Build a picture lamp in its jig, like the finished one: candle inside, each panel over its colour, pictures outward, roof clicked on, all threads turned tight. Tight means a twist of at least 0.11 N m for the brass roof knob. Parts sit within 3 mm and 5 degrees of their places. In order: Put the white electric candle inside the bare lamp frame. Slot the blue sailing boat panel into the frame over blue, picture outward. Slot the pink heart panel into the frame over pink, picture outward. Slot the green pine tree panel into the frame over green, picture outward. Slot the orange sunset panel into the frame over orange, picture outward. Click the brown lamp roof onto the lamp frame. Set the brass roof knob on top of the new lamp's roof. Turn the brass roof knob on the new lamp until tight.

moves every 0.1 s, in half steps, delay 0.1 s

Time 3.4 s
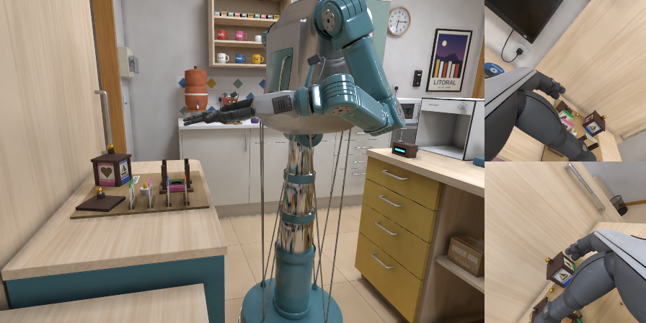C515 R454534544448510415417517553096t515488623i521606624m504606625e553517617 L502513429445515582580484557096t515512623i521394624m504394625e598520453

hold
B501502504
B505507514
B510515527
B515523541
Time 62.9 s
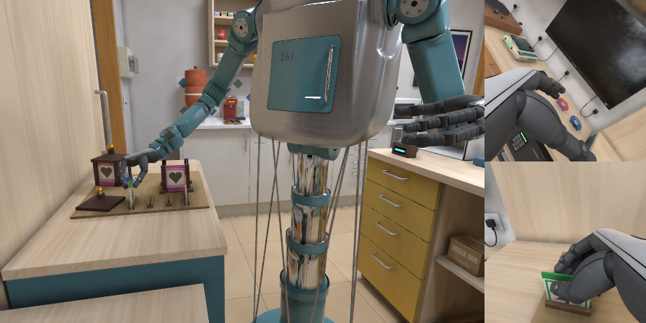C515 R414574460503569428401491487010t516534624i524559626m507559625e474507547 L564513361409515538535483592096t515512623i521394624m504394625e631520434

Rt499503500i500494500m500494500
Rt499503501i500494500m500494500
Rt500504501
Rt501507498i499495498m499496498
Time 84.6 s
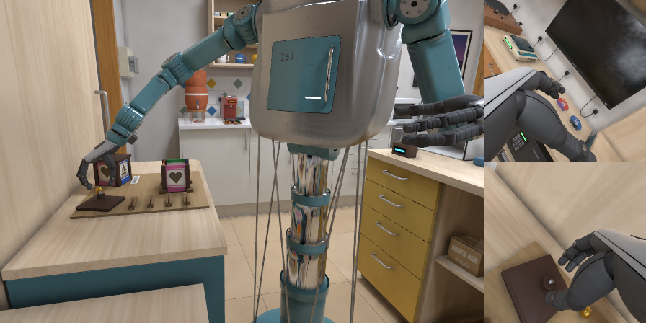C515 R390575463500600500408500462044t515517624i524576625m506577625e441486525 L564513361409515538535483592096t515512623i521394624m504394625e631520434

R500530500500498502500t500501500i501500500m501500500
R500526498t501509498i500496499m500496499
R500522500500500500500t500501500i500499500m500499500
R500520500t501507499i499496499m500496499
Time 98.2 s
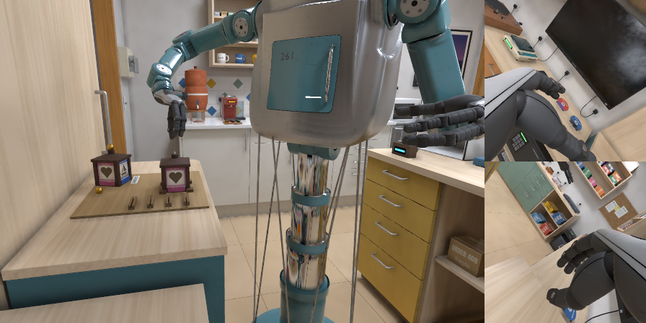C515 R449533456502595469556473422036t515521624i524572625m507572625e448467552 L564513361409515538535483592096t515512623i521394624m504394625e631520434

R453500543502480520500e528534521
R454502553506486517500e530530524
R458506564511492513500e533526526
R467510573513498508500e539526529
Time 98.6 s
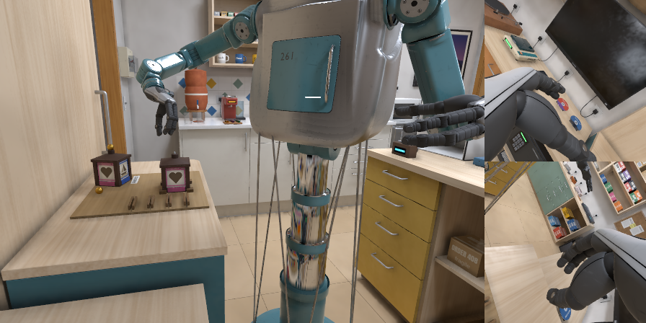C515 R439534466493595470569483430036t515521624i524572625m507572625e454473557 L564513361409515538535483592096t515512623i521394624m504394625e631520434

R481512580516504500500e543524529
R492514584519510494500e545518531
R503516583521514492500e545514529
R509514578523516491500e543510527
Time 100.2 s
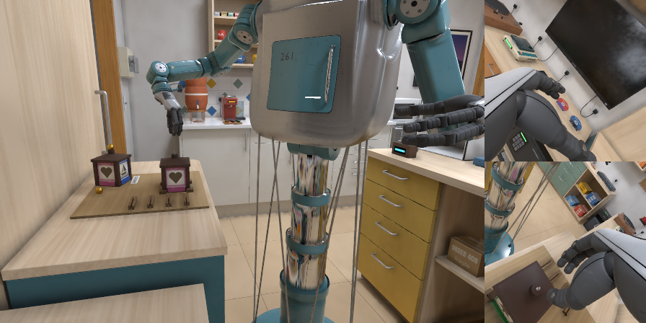C515 R440540503500600500553500415036t515521624i524572625m507572625e474480569 L564513361409515538535483592096t515512623i521394624m504394625e631520434

R494538499500520500500
R485534494500524500500
R469526490500526500500
R445514486500532500500
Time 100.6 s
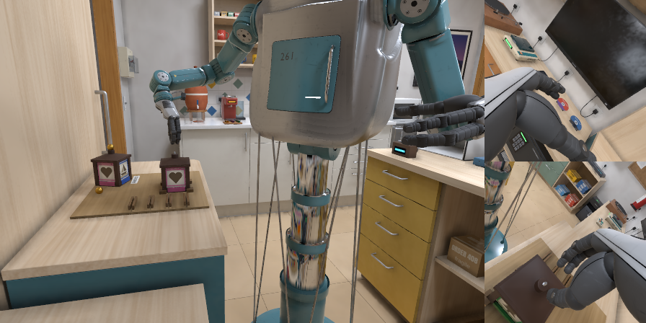C515 R437548502501600500538500407036t515521624i524572625m507572625e477486567 L564513361409515538535483592096t515512623i521394624m504394625e631520434

R422504481500538502500
R396500474500548502500
R383500470500554500500
R375500468500558500500
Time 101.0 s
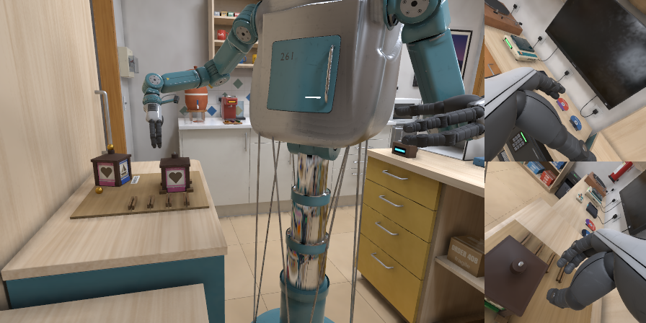C515 R419549497501600500508500400036t515521624i524572625m507572625e468487561 L564513361409515538535483592096t515512623i521394624m504394625e631520434

R373500467500558502500
R375498468500558502500
R379498468500558502500
R395500472500550502500e456510441
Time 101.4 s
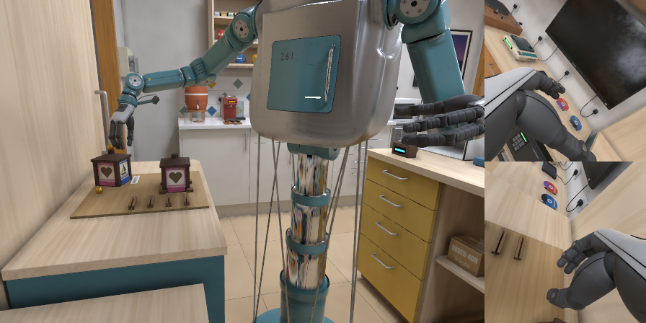C515 R393549491501600500467500406036t515521624i524572625m507572625e455487550 L564513361409515538535483592096t515512623i521394624m504394625e631520434

R416506476500542502500
R446518484500534500500
R469532490502528500500
R486552496502528502500
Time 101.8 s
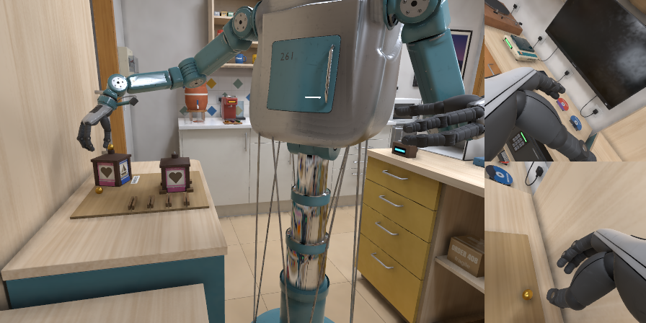C515 R377552487501600500441500419036t515521624i524572625m507572625e450490541 L564513361409515538535483592096t515512623i521394624m504394625e631520434

R498570498500530502500
R502594500500522502500
R500606500500512500500
R500594498500506500500
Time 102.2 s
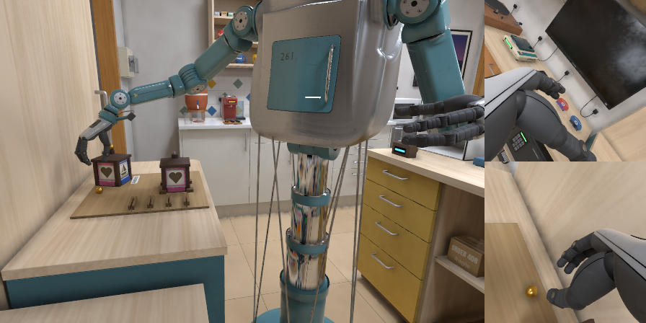C515 R376568487501600500428500431036t515521624i524572625m507572625e453499533 L564513361409515538535484592096t515512623i521394624m504394625e631520434

R500570498
R502538500
hold
hold
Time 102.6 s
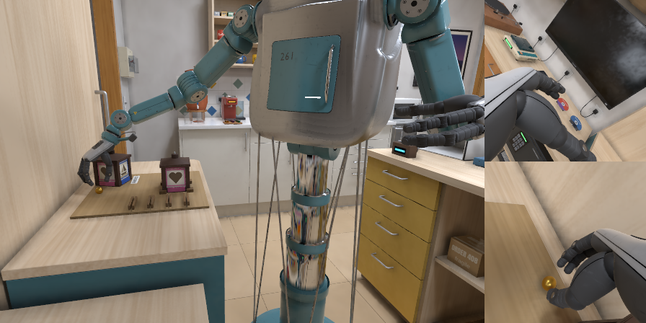C515 R377581486501600500426500432036t515521624i524572625m507572625e453502527 L564513361409515538535483592096t515512623i521394624m504394625e631520434

hold
hold
hold
R498512500
R496524500502498502500
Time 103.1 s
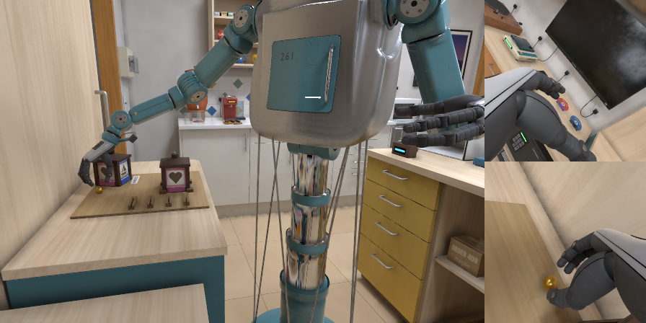C515 R377581487500600500426500432036t515521624i524572625m507572625e453503526 L564513361409515538535483592096t515512623i521394624m504394625e631520434

R498526500
R498522500500500500500
R498518500
R500518500
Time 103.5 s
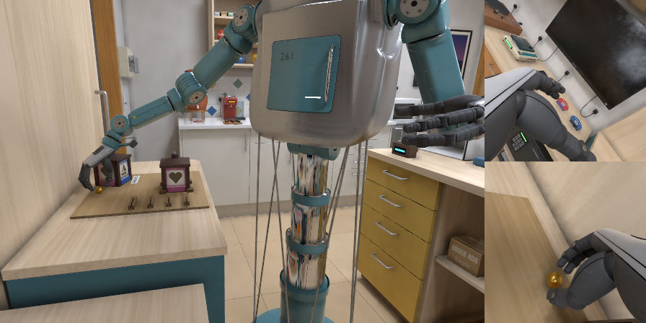C515 R376586487500600500427500432036t515521624i524572625m507572625e452503520 L564513361409515538535483592096t515512623i521394624m504394625e631520434

R500512500
hold
hold
hold
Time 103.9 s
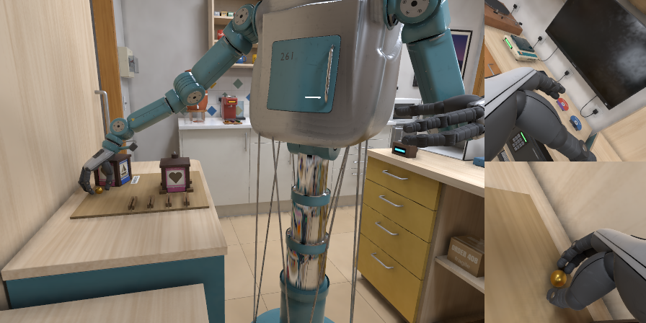C515 R376588487500600500427500432036t515521624i524572625m507572625e452504518 L564513361409515538535483592096t515512623i521394624m504394625e631520434

Rt500504500i500495500m500495500
Rt500510500
Ri500495500m500495500
Rt500503500i500495500m500495500
Rt500498500i500495500m500495500
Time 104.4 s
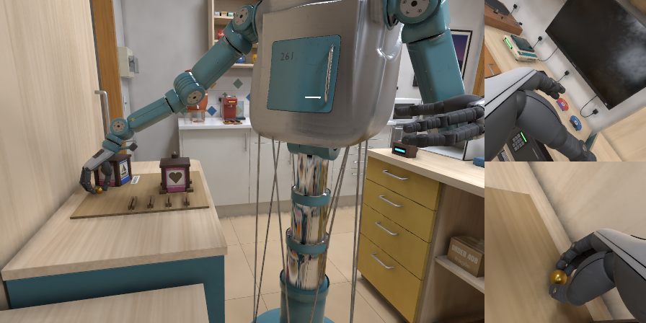C515 R376588487500600500427500432022t515529624i524567625m507567625e452504518 L564513361409515538535483592096t515512623i521394624m504394625e631520434

Rt501510497i499494498m499495498
Rt503526491i498489496m499489495
Rt504536484i497484493m499485492
R500484500t504531486i498484494m499487493
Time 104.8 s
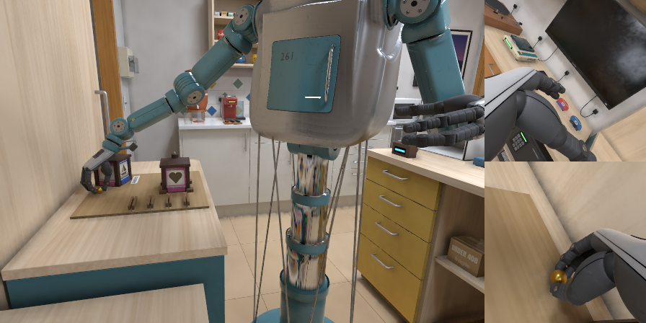C515 R376588487500600500427500432016t515532623i523564625m506562624e452504518 L564513361409515538535483592096t515512623i521394624m504394625e631520434

R500456500t503529488i498483494m500486494
R500424502t503526490i498484495m500487495
R502396500t503524491i497486496m500489496
R502390498500484500500t503520493i498490497m499491497
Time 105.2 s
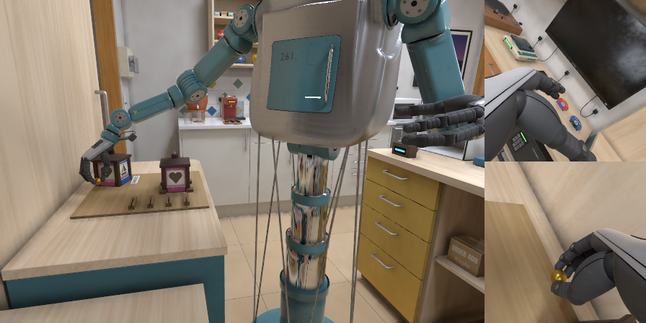C515 R376573487500600500427500432015t514532623i524563625m506562624e453499532 L564513361409515538535484592096t515512623i521394624m504394625e631520434

R502408498500452500500t502516495i498492497m499494497
R500426500500426498500t502511497i499494498m500496498e469470486
R496434498498414498500t502508498i499495499m500497499
R502444496498412500500i499494498
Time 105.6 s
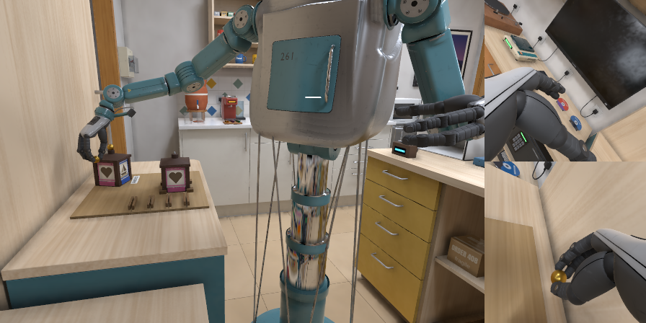C515 R376557487500600502464501407016t515532624i524564625m506562624e447492533 L564513361409515538535484592096t515512623i521394624m504394625e631520434

R508452499498416500500
R522466503498418500500t501510497m500496498
R538480504498416498500t501512497i498492498m500494498
R551492508500412498500t501514496
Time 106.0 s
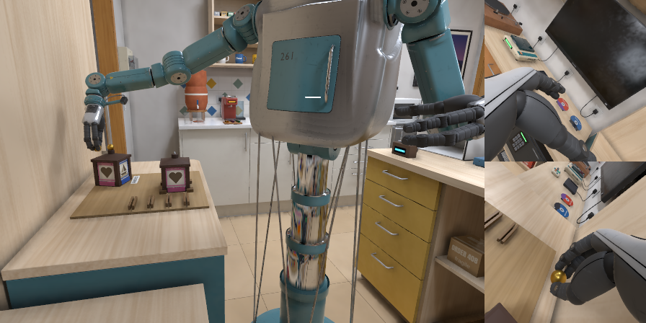C515 R380550488499600501523501403016t515531624i524564625m506562624e439484519 L564513361409515538535483592096t515512623i521394624m504394625e631520434

R557496511500410500500t502515496i498491498m500493498
R559500513500410500500m500494498
R559500513500410498500t502513496
R559500511500410498500t501511497i499494498m500496498
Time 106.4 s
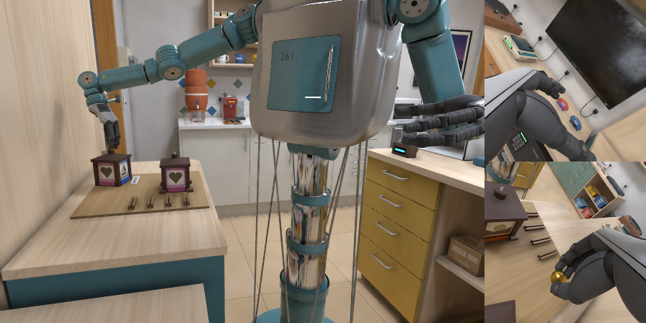C515 R392549491499600501577501436016t515532624i524563625m506562625e437482514 L564513361409515538535483592096t515512623i521394624m504394625e631520434

R561500511500410498500t501508498i499495499m500497499
R561500515500410498500t501507498m500498499
R559498513500410498500t501506499i499496499e507498541
R557498513500410498500t501505499m501499500e499478542
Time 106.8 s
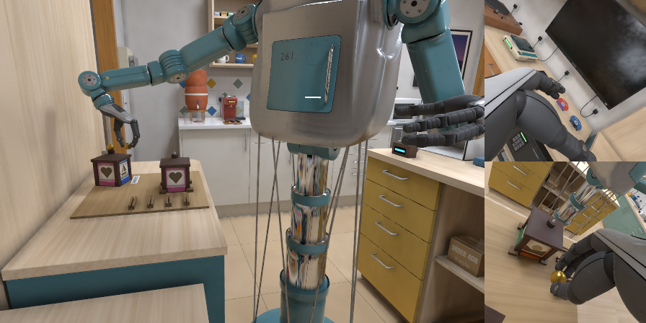C515 R404549494499600501600501497017t514531624i524564626m506563625e439484522 L564513361409515538535483592096t515512623i521394624m504394625e631520434

R561500513500410498500t501504499i500497499e497468544
R561502515498412498500t501504499e499472540
R559500515500412498500t501503499m500499500
R559500515500412498500
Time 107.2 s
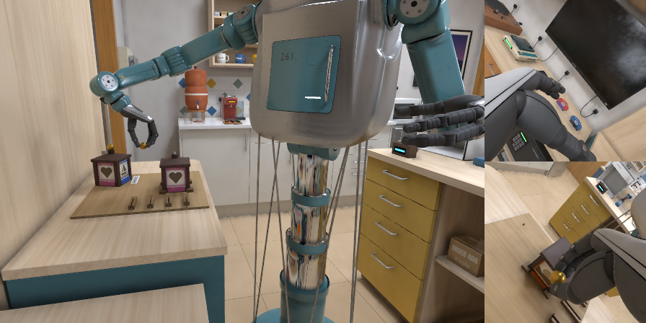C515 R417549497499600500581500559018t515530624i524564626m507563626e439479530 L564513361409515538535484592096t515512623i521394624m504394625e631520434

R559500513500412498500
R557500513500412500500t501504499m500498499
R557498513500412500500t501506499i499496499
R557498513500412498500
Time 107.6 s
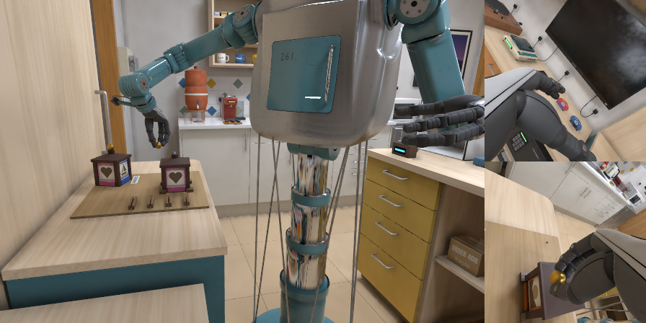C515 R428549499499600500536500593018t515530624i524564626m507563625e440476535 L564513361409515538535483592096t515512623i521394624m504394625e631520434

R555500512500414498500t501507498i499495498m500497499
R547502511500426498500
R533504508500444498500i499496499m500498499
R520508504500462498500i499495499m500498499
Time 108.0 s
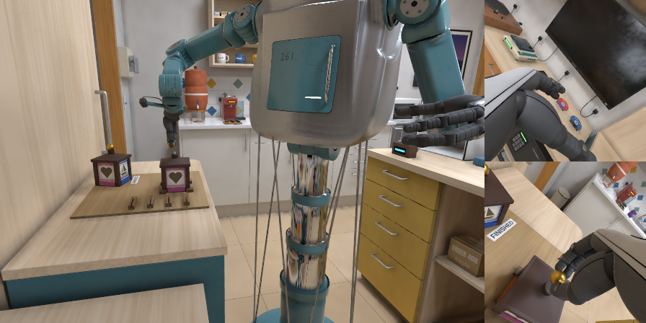C515 R439550502500600500475500597017t515530624i524563625m507562625e442473541 L564513361409515538535484592096t515512623i521394624m504394625e631520434

R510514501500472500500t501510498i499494499m500496499
R502514500500482500500t501511497i499493498
hold
Rt501508498i499495499m500497499
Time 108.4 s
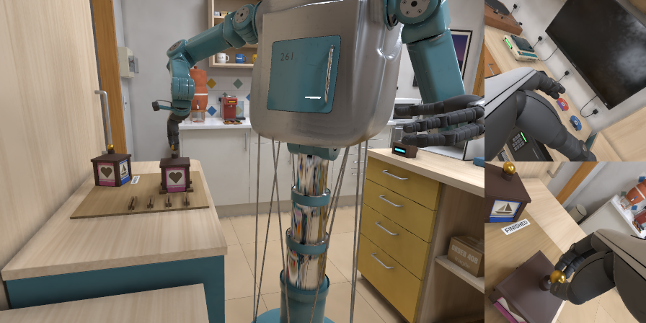C515 R440552502500600501461500592016t515531624i524563625m507562626e442473541 L564513361409515538535483592096t515512623i521394624m504394625e631520434

Rt501506499i499496499m500498499
Rt501505499i499497499m500499499
Rt501503499i499497499
R500500500498500502500i499498499
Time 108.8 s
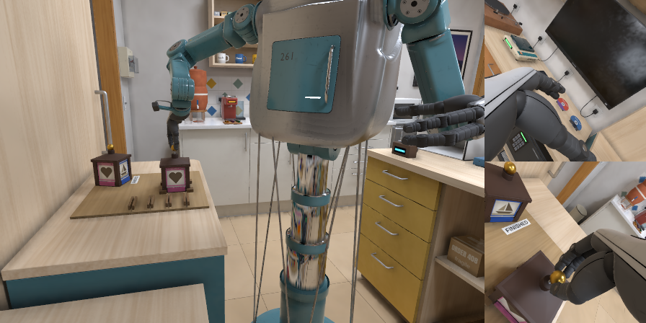C515 R440552502500600501462500592017t515530624i524563626m507563625e442473541 L564513361409515538535483592096t515512623i521394624m504394625e631520434

R498502500m500499500
R500504500t501506499i499496499m500498500
R500506500t501509498i499494499m500496499
R500506500t501512497i499493498m499495498
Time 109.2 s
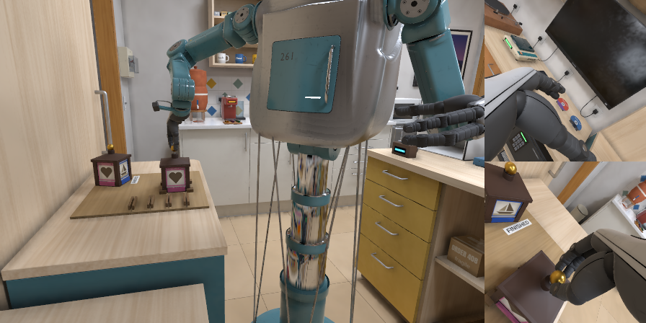C515 R440553502499600500461500592017t515530624i524563625m507563626e442473542 L564513361409515538535483592096t515512623i521394624m504394625e631520434

R500508500t501510497i499494498
R500508500t501508498i499496499m500498499
R500508500t501506499
hold
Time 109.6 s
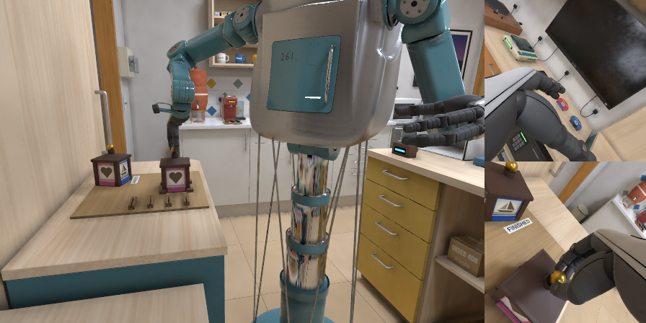C515 R440554502499600500461500592017t515531624i523563626m506562625e443474541 L564513361409515538535483592096t515512623i521394624m504394625e631520434

Rt501505499i500497499m500498499
Rm500499500
Rt501504499
Rt501503499i500498499
R500502500500504500500
R498502500500512500500i499497499
R498502500500526500500t501507499i499496499m500498499
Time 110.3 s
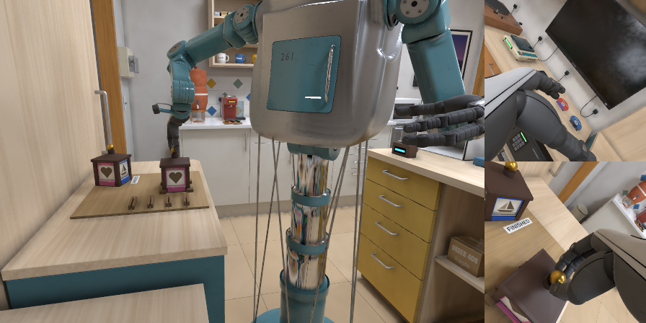C515 R440554502499600500463500593018t515530624i524563625m507563625e442475541 L564513361409515538535483592096t515512623i521394624m504394625e631520434

R498502500500542500500t501510497i499494498m500496498
R498502500500566500500t502512497m500495498
R498502500500590500500t502511497i499495499m500496499
R498502500498606500500t503511497i499495499
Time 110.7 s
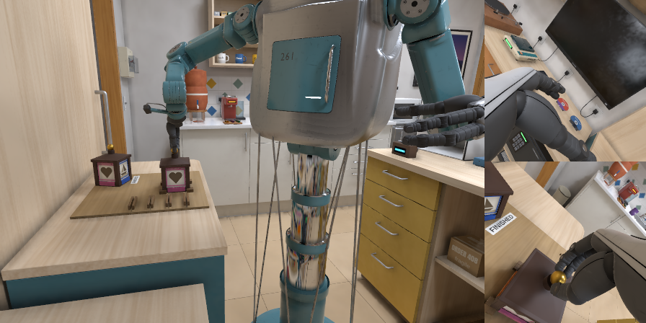C515 R440554502499600500500500600016t514531624i524562625m507562625e442476539 L564513361409515538535483592096t515512623i521394624m504394625e631520434

R498502500498612500500
R498502502500614500500
R498502502500614498500t503509498
R498504502498614498500i499496499
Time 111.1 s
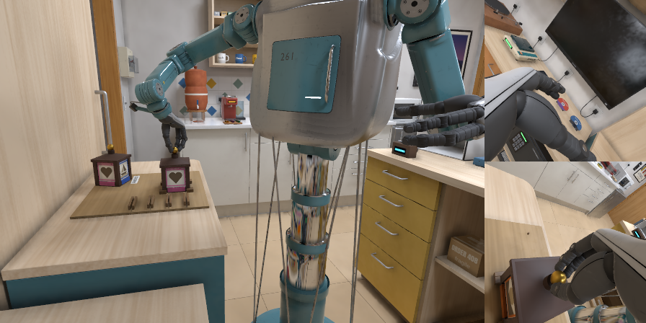C515 R439554502499600500572501570016t514531624i524562625m507562625e442474541 L564513361409515538535483592096t515512623i521394624m504394625e631520434

R498502502498614500500t503508498
R500502502500614500500i499497499m500498499
R500502502500614500500t503507498
R500502502498612500500
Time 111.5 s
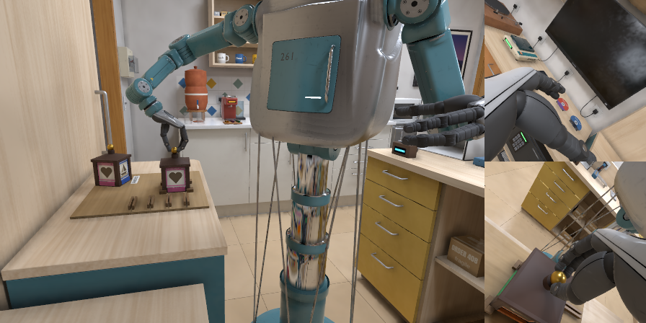C515 R439555502499600500600501496017t514530624i524562625m507562625e444463548 L564513361409515538535483592096t515512623i521394624m504394625e631520434

R500502500498612498500t503508498i499496499m500497499
R500502502498600498500t503511498i499495499m499496499
R500502502500576500500t503513497i499494499m499495499
R500502502500546500500
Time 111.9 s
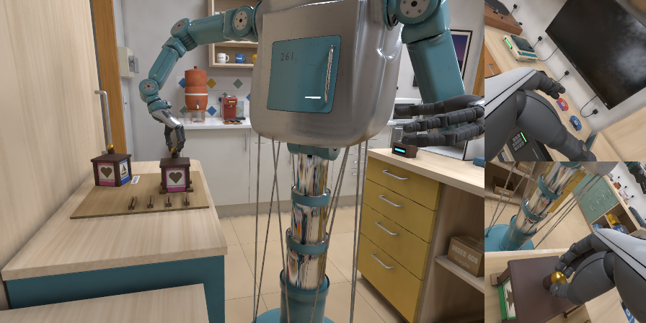C515 R439555502499600499571500430016t514531624i524563625m506562625e445449551 L564513361409515538535484592096t515512623i521394624m504394625e631520434

R500502502500522500500t503511497i499495499m500496499
Rt503508498i499496499m500498499
Rt503506499i499497499
Rt502505499i500498499m500499499
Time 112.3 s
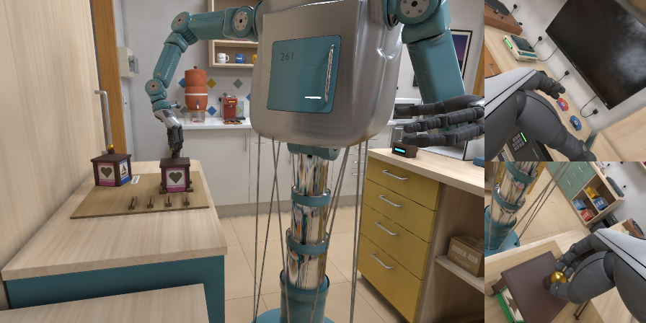C515 R439554502499600500560500420016t515531624i524563626m506562625e445448551 L564513361409515538535483592096t515512623i521394624m504394625e631520434

R500504500500498500500t501503499
R500502500500492500500t500501500i500499500m500499500
R500502500500482500500t500499500i499500500m500500501
R500500500500466500500t500499500i500501500m500501500
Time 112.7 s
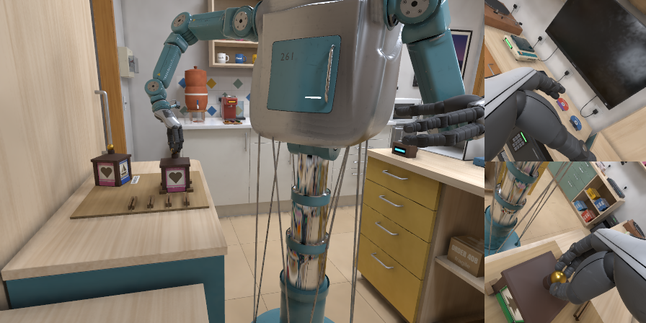C515 R439554502499600500563500422018t515530624i524564626m506563625e445449551 L564513361409515538535483592096t515512623i521394624m504394625e631520434

R500500500500448500500t500498500i500502500m500502500
R500500500500422500500t500498500i500503500m500503500
R500500500502400500500t500495500i500505500m500506500
R500500500502390502500
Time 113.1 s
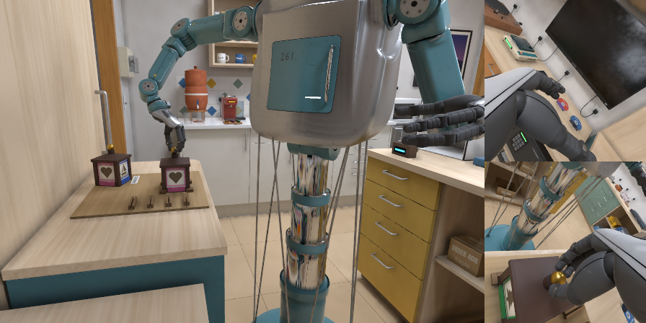C515 R439554502500600499591500458023t515528625i524566626m506565626e444459550 L564513361409515538535483592096t515512623i521394624m504394625e631520434

R498500500502388502500t500497500
R498500498502388502500e490560463
R500500498502386502500
R500498498502386500500
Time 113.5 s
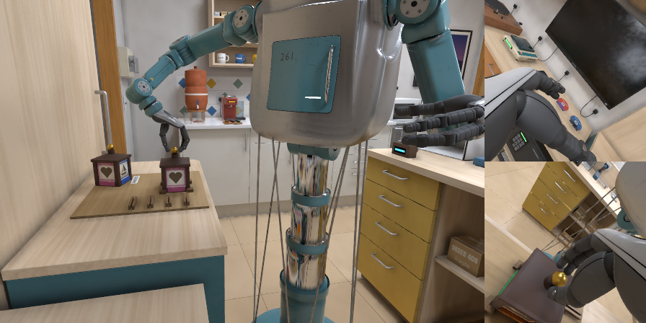C515 R439555502499600499593501537030t515524625i524570626m506570625e443472543 L564513361409515538535483592096t515512623i521394624m504394625e631520434

R502498498502388500500
R502500498502388502500i500499500
R502500498502388502500
R500500500502388500500
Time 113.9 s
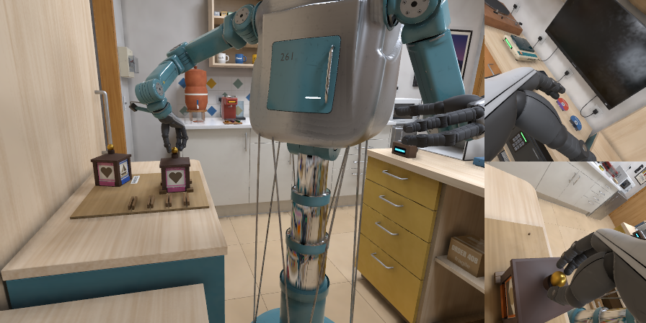C515 R439554502499600499536501593030t515524625i524569626m506570625e442476539 L564513361409515538535483592096t515512623i521394624m504394625e631520434

R500500500500388500500
R500500500500390500500
R500500500500394502500
R500500502500414502500
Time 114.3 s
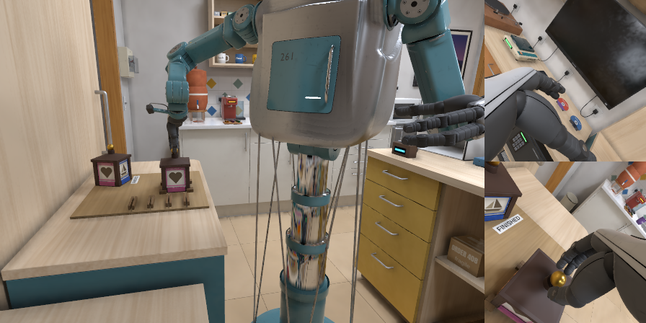C515 R440554502500600500457500590030t515524625i524569626m506570625e443474542 L564513361409515538535483592096t515512623i521394624m504394625e631520434

R502500500500440500500
R500500500500470500500
hold
hold
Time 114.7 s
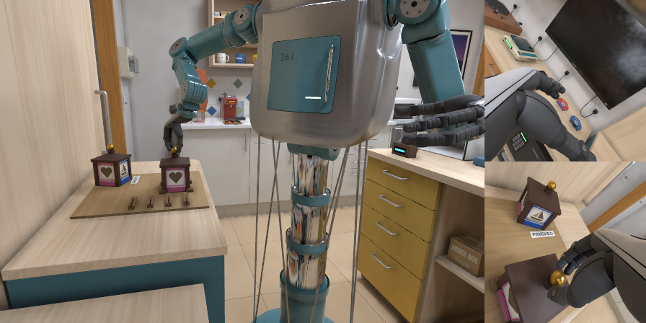C515 R440554502500600500427500568030t515524625i524569626m506570625e444471545 L564513361409515538535483592096t515512623i521394624m504394625e631520434

hold
Rt500506500i500494500m500495500
hold
Rt500506500i500494500m500495500
Rt500504499i500497499m500498499
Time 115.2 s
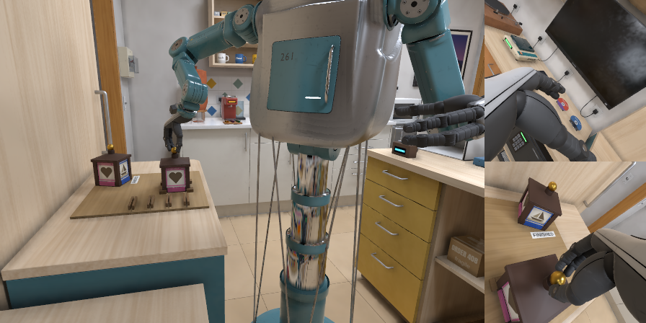C515 R440554502499600500427500568020t515529625i524564626m506565625e444471545 L564513361409515538535483592096t515512623i521394624m504394625e631520434

Rt501513496i499494498m500494498
Rt502522492i498490496m500491496
R500500500500504500500t502520493
R500502500500512500500i498489497
R498502500500524500500t502512497i499493498m500496499
